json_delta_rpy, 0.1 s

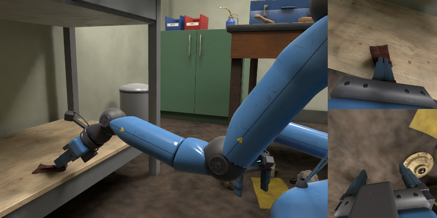R 432 90 157, 0 0 -100, 0 -100 0, 94. L 585 670 274, 48 63 -61, 80 -60 0, 3. Camera -259 666 590, 92 -35 -19, -36 -93 1

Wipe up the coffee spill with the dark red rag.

{"left": {"position": {"x": 5.3, "y": -5.9, "z": -0.9}, "rotation": {"roll": 0.0, "pitch": 0.0, "yaw": -0.9}, "grip": 0.02}}
